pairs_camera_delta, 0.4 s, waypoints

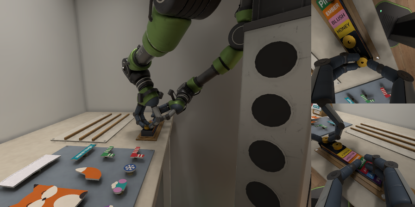R 2 65 719, -84 49 -23, -41 -30 86, 7, tips 0 -13 146, 12 11 147, -12 11 146. L -28 90 582, 0 98 20, 72 14 -68, 15, tips 0 16 129, 12 -15 131, -12 -17 131. Base. Camera 218, -3 -99 -17

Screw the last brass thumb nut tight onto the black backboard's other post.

R: position x=+1 y=+3 z=+0 rotation rx=-0.2 ry=+0.1 rz=-0.6 grip=-1 thumb thumb_x=+0 thumb_y=+0 thumb_z=+0 index index_x=+0 index_y=-1 index_z=-1 middle middle_x=+0 middle_y=-3 middle_z=+0 | L: position x=-1 y=+1 z=-1 rotation rx=+1.1 ry=+33.6 rz=+5.7 grip=-15 thumb thumb_x=+0 thumb_y=-12 thumb_z=-6 index index_x=+0 index_y=+11 index_z=-6 middle middle_x=+0 middle_y=+12 middle_z=-6 | base forward=+0 left=+0 turn_left=+0.0
